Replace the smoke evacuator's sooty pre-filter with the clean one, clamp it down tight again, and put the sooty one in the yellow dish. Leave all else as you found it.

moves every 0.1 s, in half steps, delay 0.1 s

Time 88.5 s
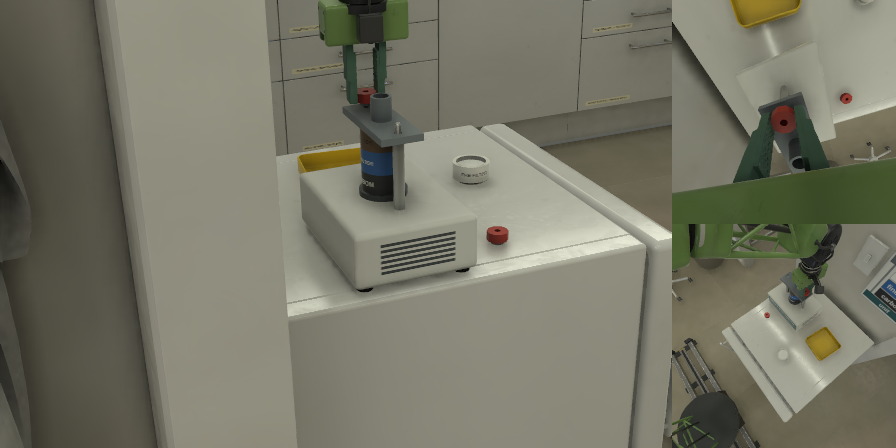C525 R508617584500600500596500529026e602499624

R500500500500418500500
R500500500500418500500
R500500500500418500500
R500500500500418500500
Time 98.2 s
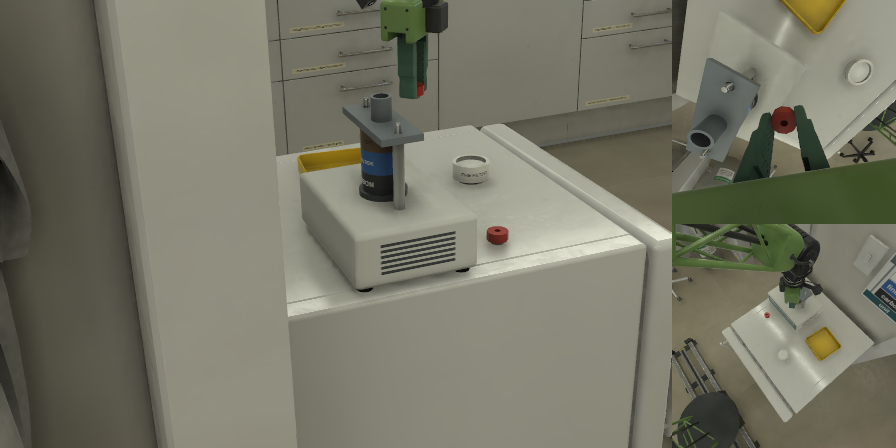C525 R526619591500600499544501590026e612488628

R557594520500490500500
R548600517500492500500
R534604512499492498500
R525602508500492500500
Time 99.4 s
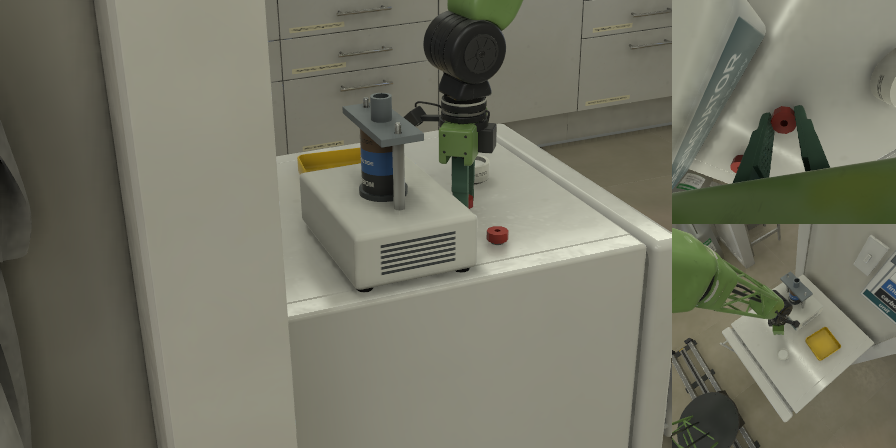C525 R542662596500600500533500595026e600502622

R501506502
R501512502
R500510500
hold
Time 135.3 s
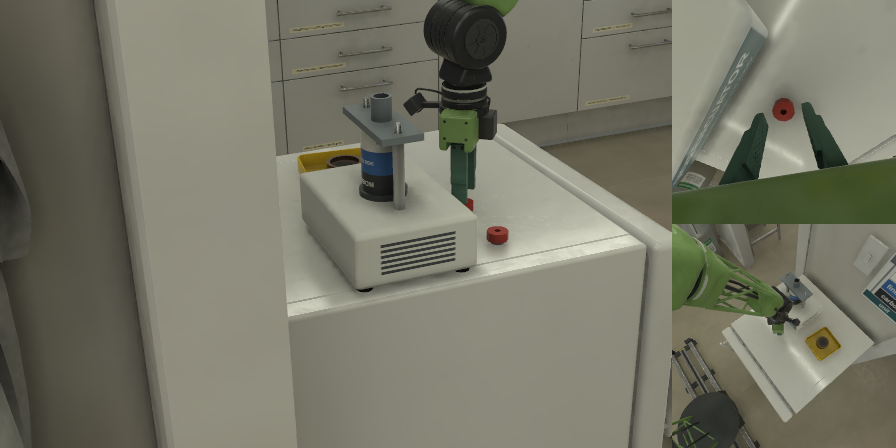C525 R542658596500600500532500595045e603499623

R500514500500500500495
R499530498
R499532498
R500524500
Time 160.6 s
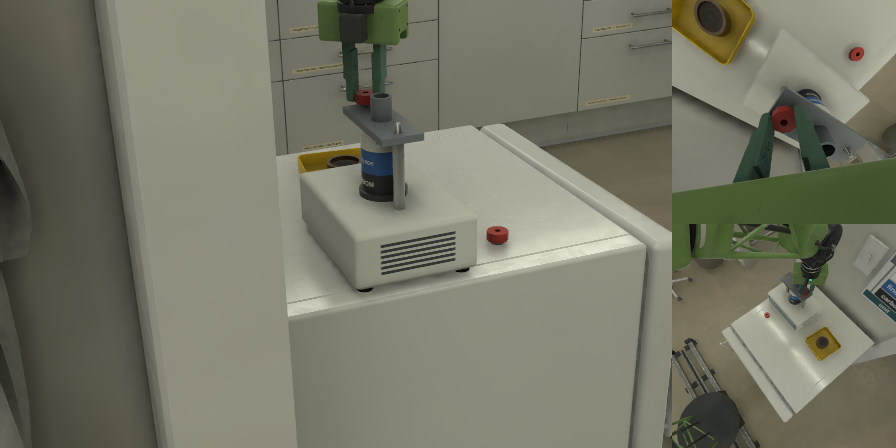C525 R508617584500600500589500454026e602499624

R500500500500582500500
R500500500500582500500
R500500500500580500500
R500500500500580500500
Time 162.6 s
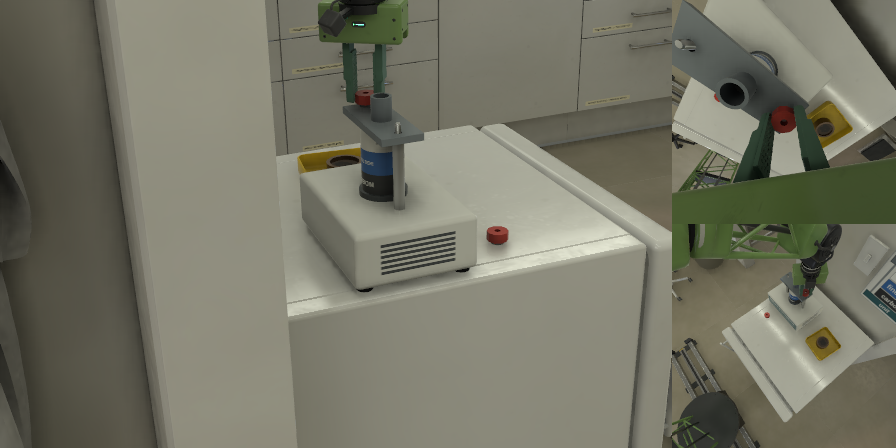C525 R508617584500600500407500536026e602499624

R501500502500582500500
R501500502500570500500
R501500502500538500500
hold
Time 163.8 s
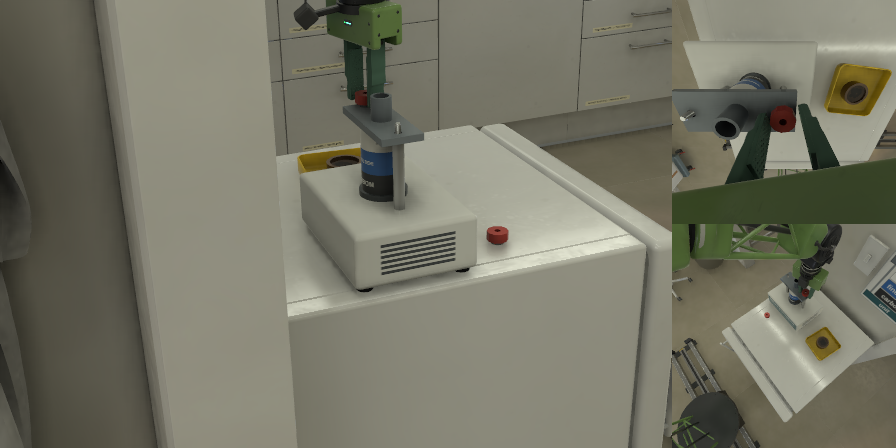C525 R508617584500600500444500583037e602499624

R500500500500424500500
R500500500500420500500
R500502500500418500500
R500500500500418500500
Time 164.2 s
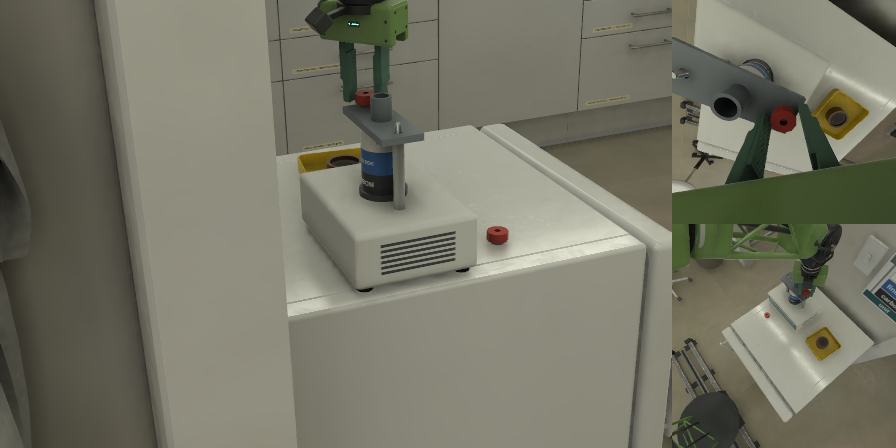C525 R508617584500600500408500539037e602499624

R500500500500418500500
R500500500500418500500
R500500500500420500500
R500500500500420500500
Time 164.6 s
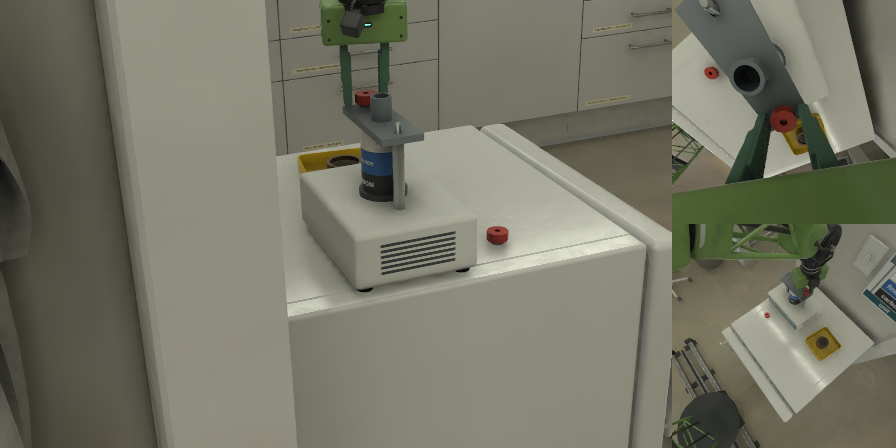C525 R508617584500600500401500487037e602499624

R500500500500418500500
R500500500500418500500
R500500500502418499500
R500500500502420499500
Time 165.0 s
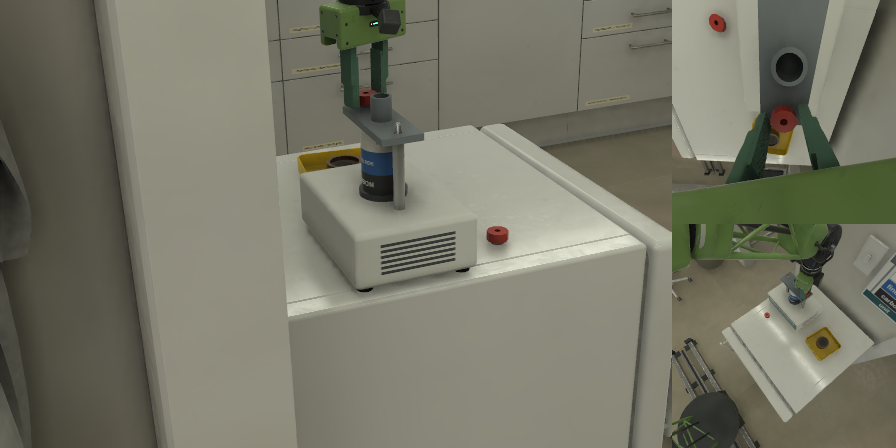C525 R507617584500600500426500433037e602499624

R500500500500420500500
R500500500500418500500
R500500500500418500500
R500500500500418500500
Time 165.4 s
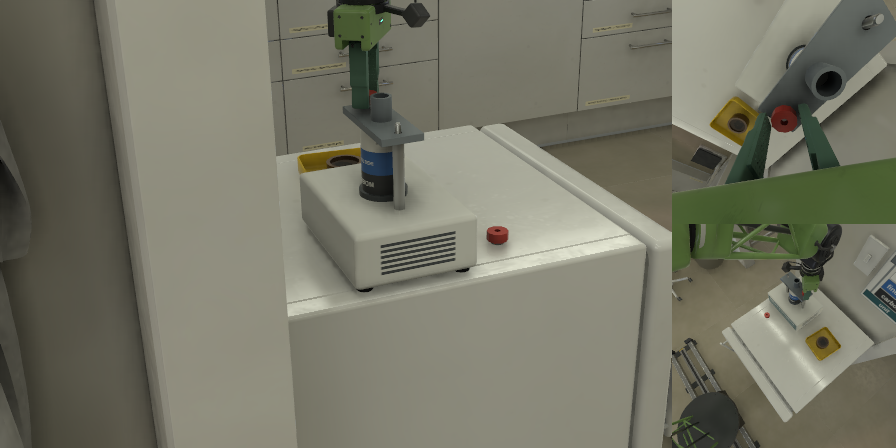C525 R508617584500600500485500401037e602499624

R500500500500420500500
R500500500500420500500
R500500500500418500500
R500500500500418500500
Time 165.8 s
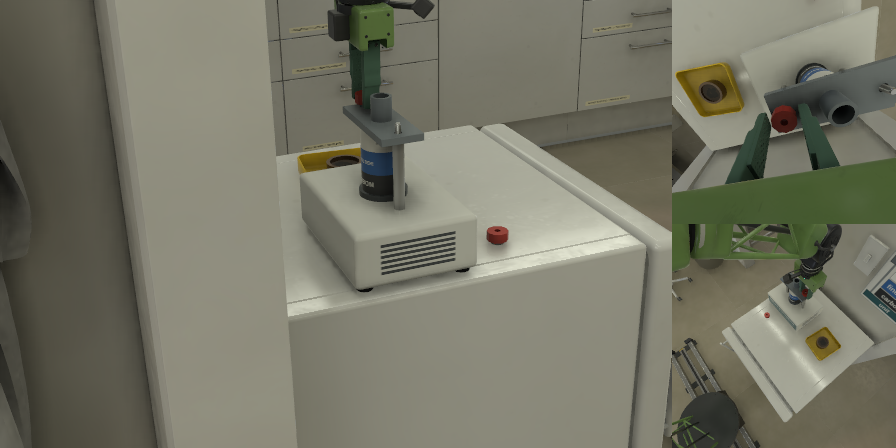C525 R507617584500600500536500407037e602499624

R500500500500418500500
R500500500502418499500
R500500500500420500500
R502500499500420500500
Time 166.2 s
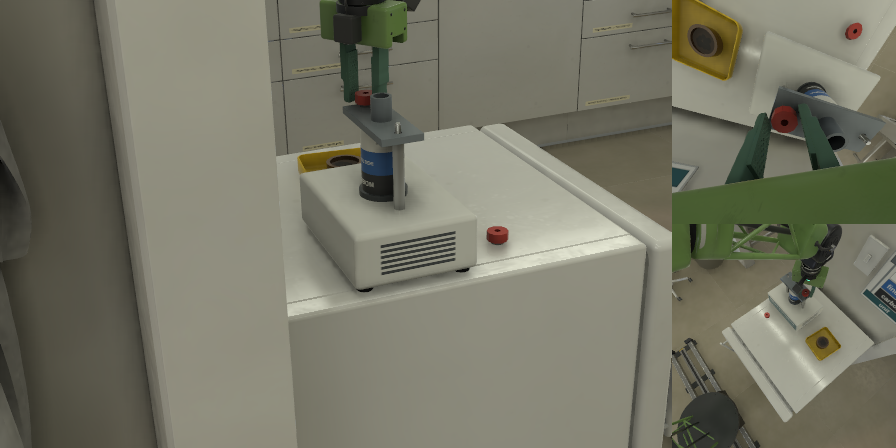C525 R507617584500600500583500444037e602499624

R500500500500418500500
R500498500500418500500
R500500500500420500500
R500500500500420500500
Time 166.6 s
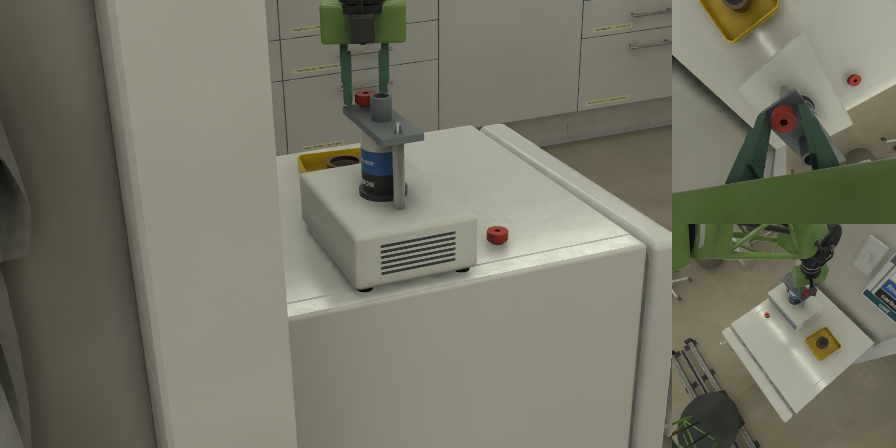C525 R508617584500600500600500501037e602499624

R500500500500418500500
R500500500500440500500
R500500500500472500500
hold
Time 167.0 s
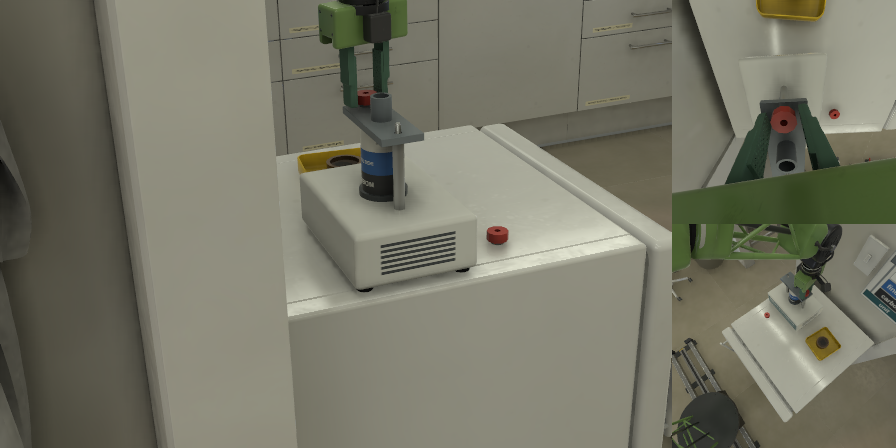C525 R508617584500600500584500554037e602499624

R500500500500500500480
hold
hold
hold
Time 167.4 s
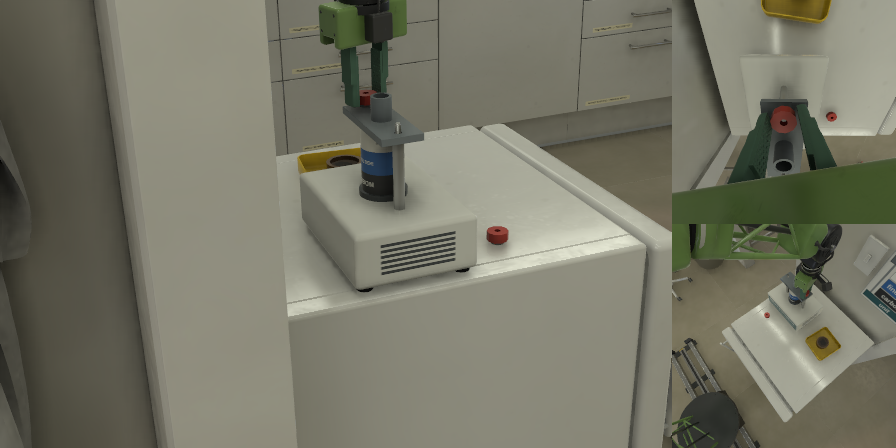C525 R508617584500600500583500555027e602499624

hold
hold
hold
R500500500500520500500
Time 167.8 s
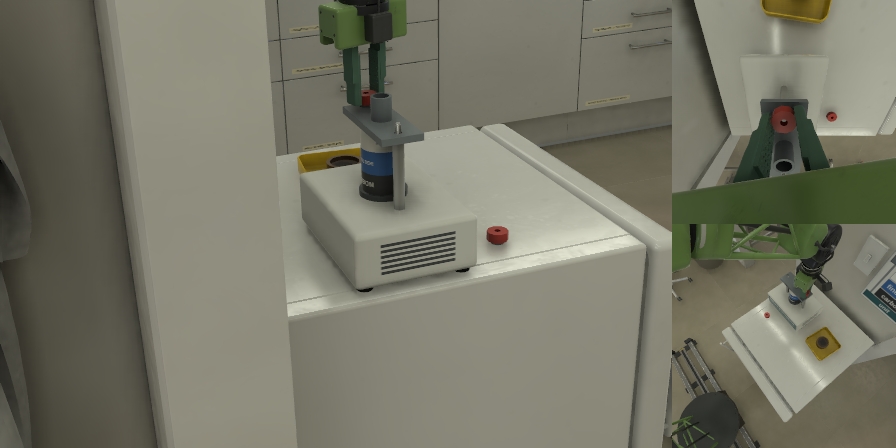C525 R508617584500600500583500555026e602499624

R500500500500554500500
R500500500500576500500
R500500500500580500500
R500500500500580500500
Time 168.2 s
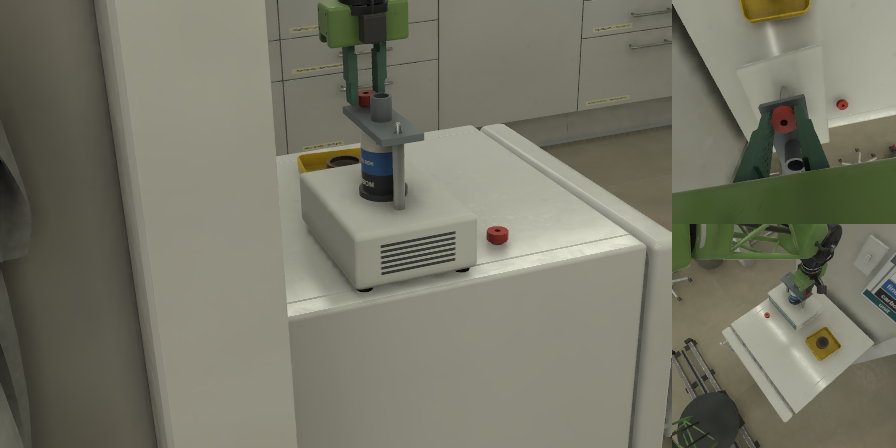C525 R508617584500600500597500525026e602499624

R500500500500582500500
R500500500500582500500
R500500500500582500500
R500500500500582500500
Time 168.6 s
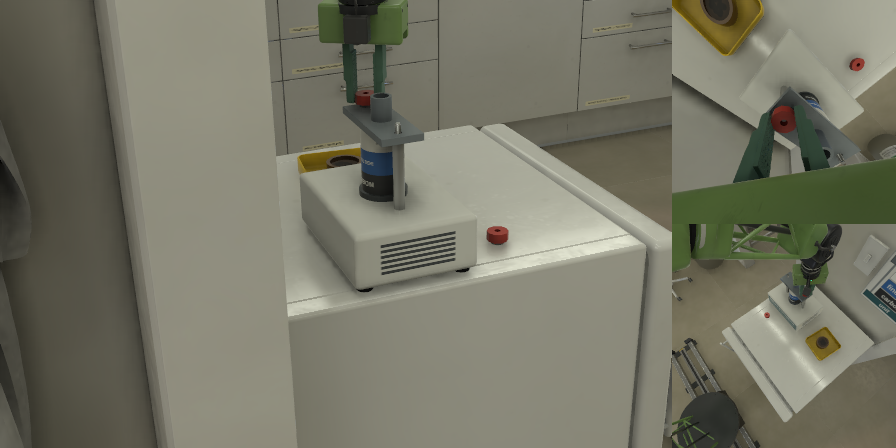C525 R508617584500600500591500459026e602499624

R500500500500582500500
R500500500500580500500
R500500500500580500500
R500500500500582500500
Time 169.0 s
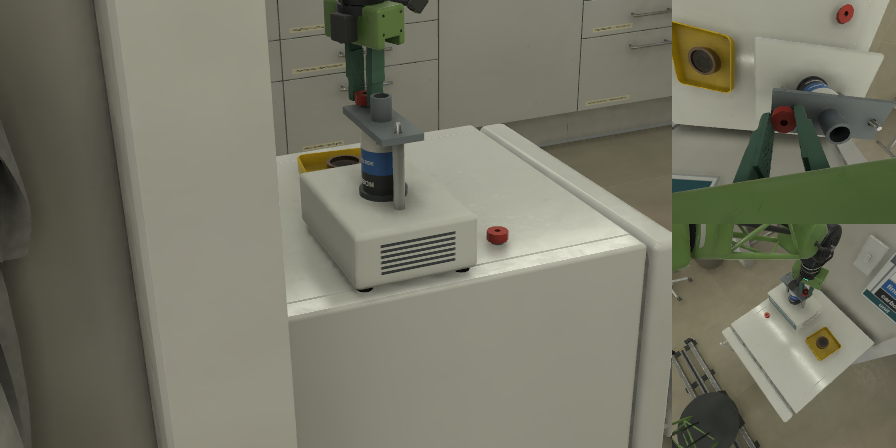C525 R508617584500600500558500419026e602499624

R500500500500582500500
R500500500500582500500
R500500500500582500500
R500500500500582500500
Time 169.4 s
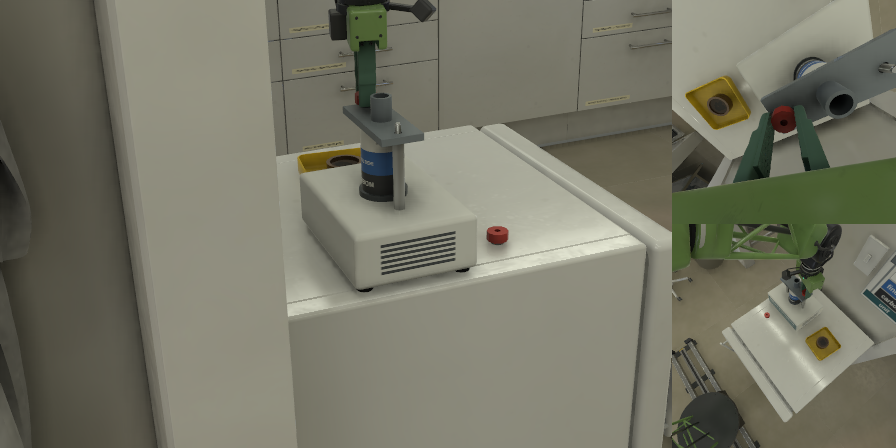C525 R508617584500600500501500400026e602499624

R500500500500580500500
R500500500500580500500
R500500500500582500500
R500500500500582500500
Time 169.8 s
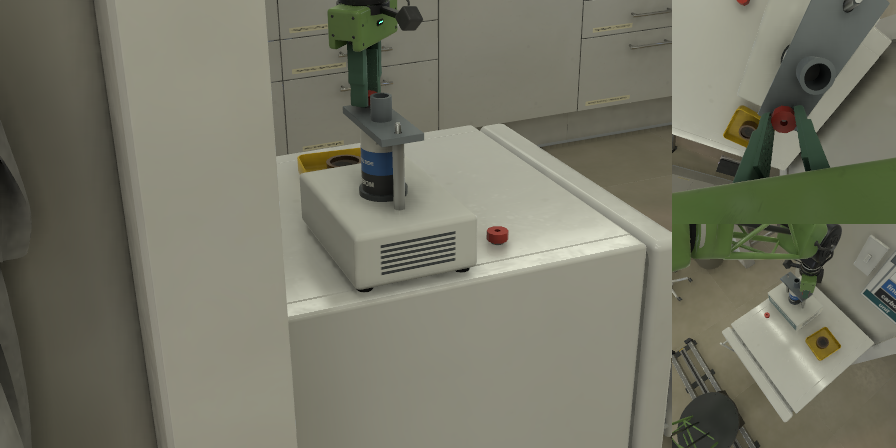C525 R508617584500600500445500417026e602500624

R500500500500582500500
R500500500500582500500
R500500500500582500500
R500500500500582500500
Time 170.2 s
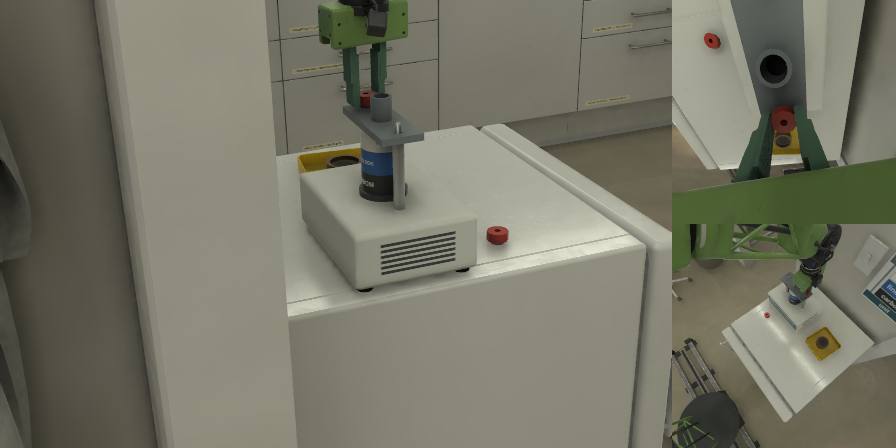C525 R508617584500600500404500471026e602500624

R500500500500580500500
R500500500500580500500
R500500500500582500500
R500500500500582500500
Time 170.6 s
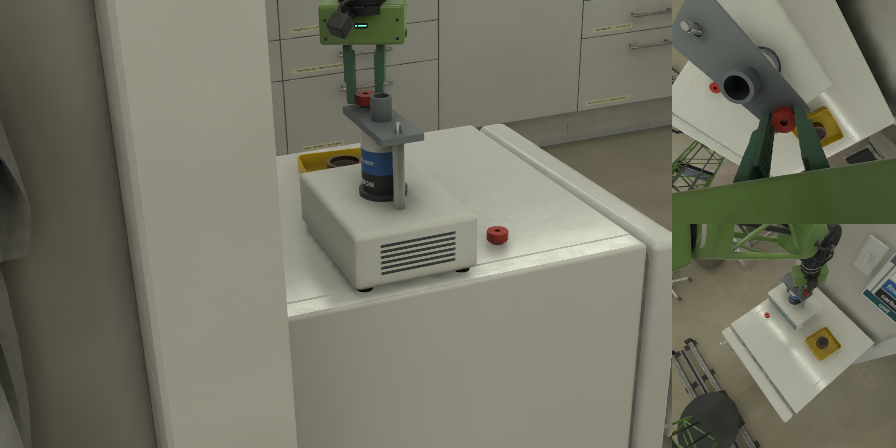C525 R508617584500600500403500522026e602500624

R500500500500582500500
R500500500500582500500
R500500500500566500500
R500500500500534500500
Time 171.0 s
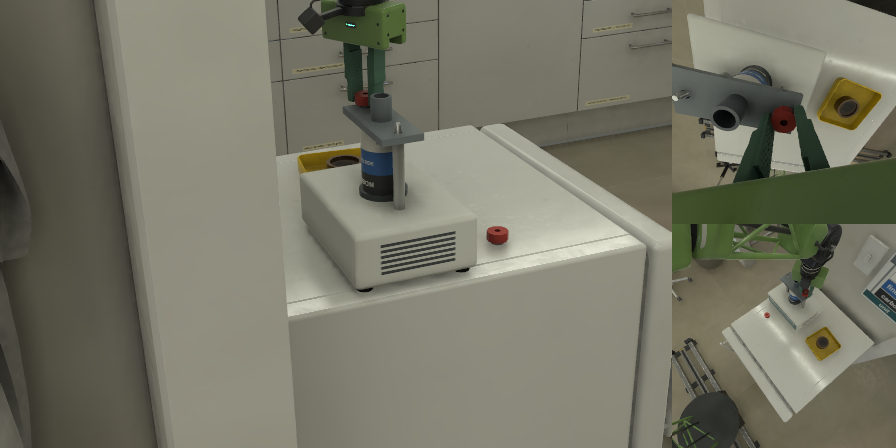C525 R508617584500600500433500574026e602500624

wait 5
R500502500
hold
hold
R500502500500500500510
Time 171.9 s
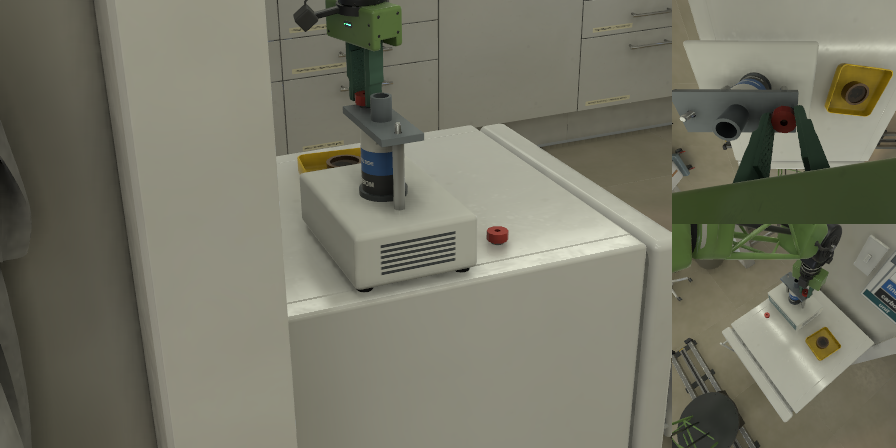C525 R508617584500600500445500583026e601500624

hold
hold
hold
R500500500500486500500
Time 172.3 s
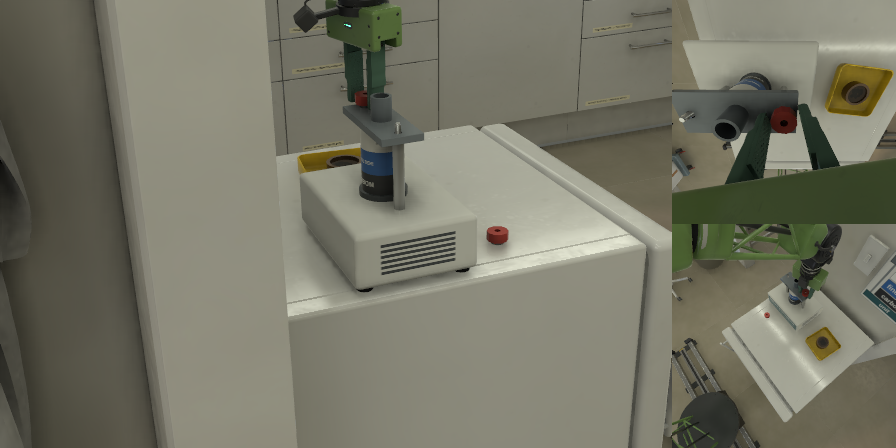C525 R508617584500600500445500583037e601500624

R500500500500454500500
R500500500500428500500
R500500500500418500500
R500500500500418500500
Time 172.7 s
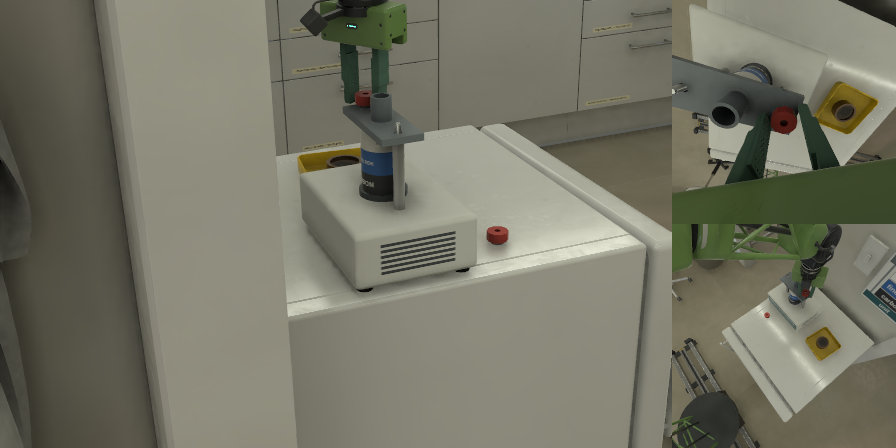C525 R508617584500600500414500551037e601500624

R500500500500420500500
R500498500500420500500
R500500500500418500500
R500500500500418500500
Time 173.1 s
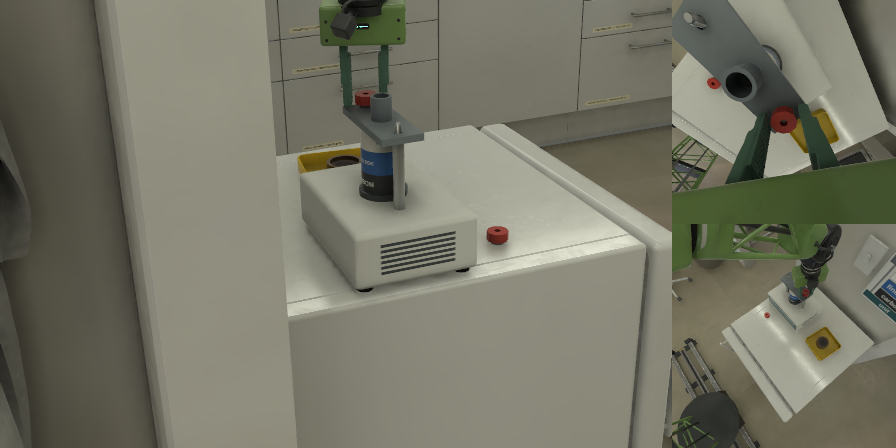C525 R508617584500600500400500501037e602500624

R500500500500418500500
R500500500500418500500
R500500500500420500500
R500500500500420500500
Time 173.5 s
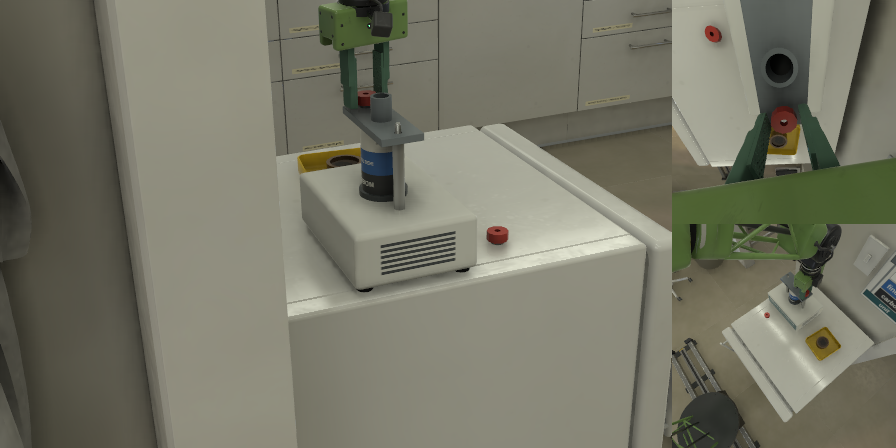C525 R508617584500600500418500443037e602500624

R500500500500418500500
R500500500500418500500
R500500500500420500500
R500500500500420500500
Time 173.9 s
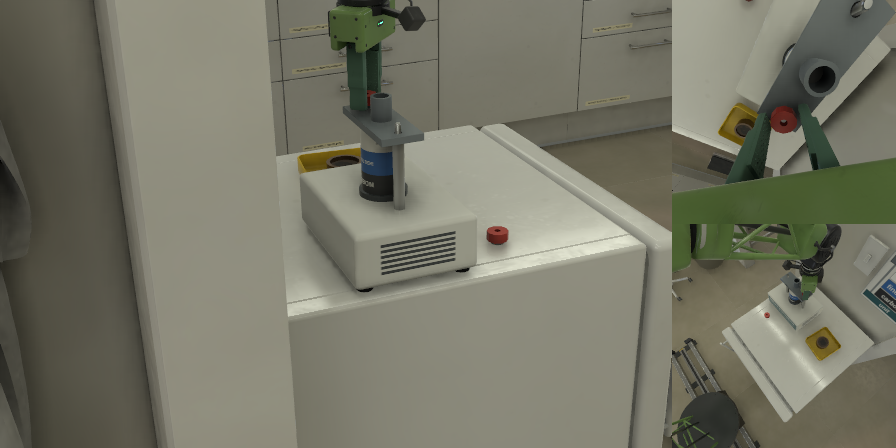C525 R508617584500600500471500404037e602500624

R500500500500418500500
R500500500500418500500
R500500500502418499500
R500500500502418499500
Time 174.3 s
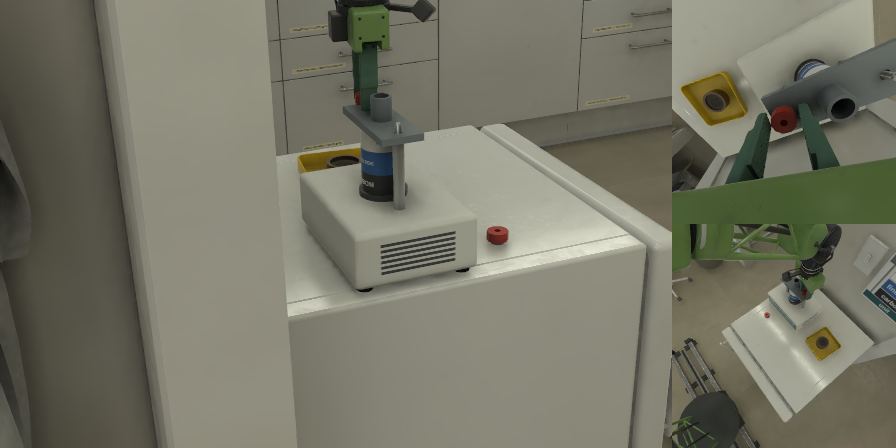C525 R508617584500600500531500405037e602500624

R500500500500420500500
R501500502500420500500
R500500500500418500500
R499502498500418500500
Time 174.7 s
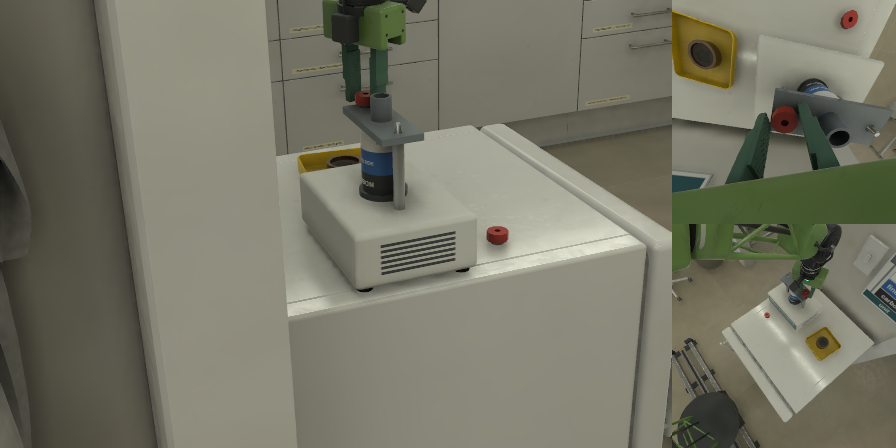C525 R508617584500600500574500433037e602500624

R500500500500420500500
R501498502500420500500
R500500500500418500500
R500500500500418500500
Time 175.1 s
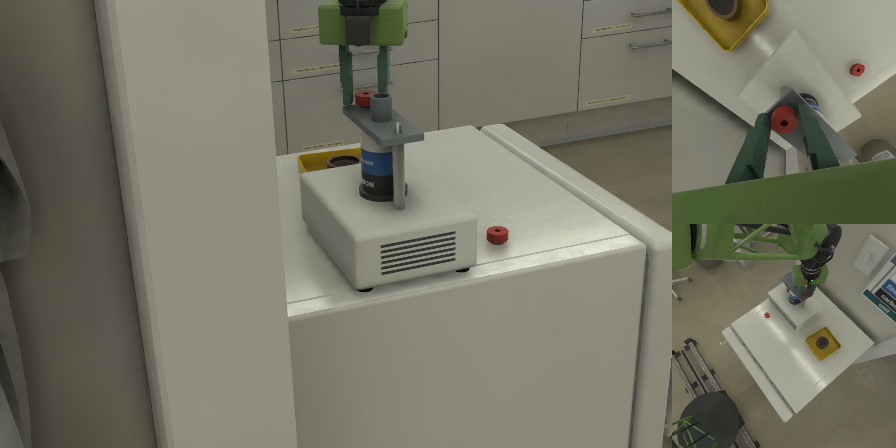C525 R508617584500600500599500487037e602500624

R500500500500418500500
R500500500500418500500
R500500500500430500500
R500500500500460500500
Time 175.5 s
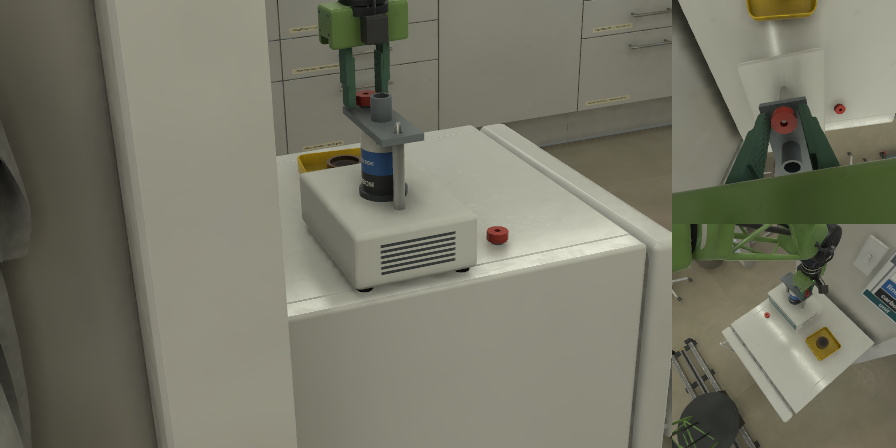C525 R508617584500600500586500550037e602500624

R500500500500486500500
hold
R500500500500500500480
hold
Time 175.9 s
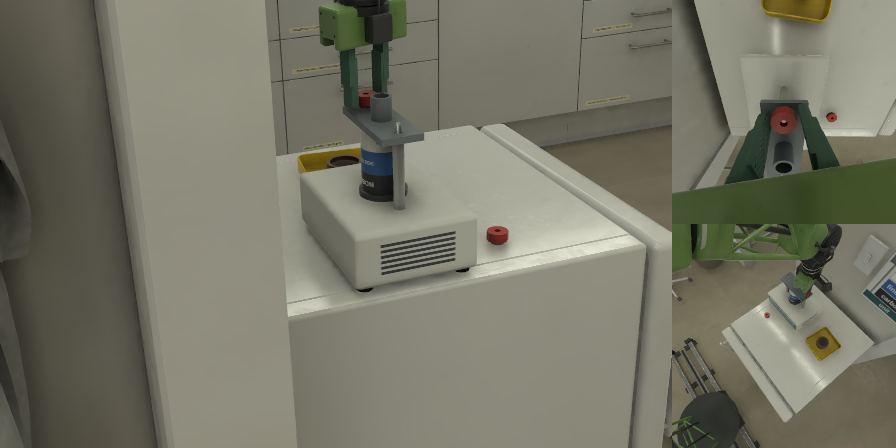C525 R508617584500600500583500556033e602500624

hold
hold
hold
hold
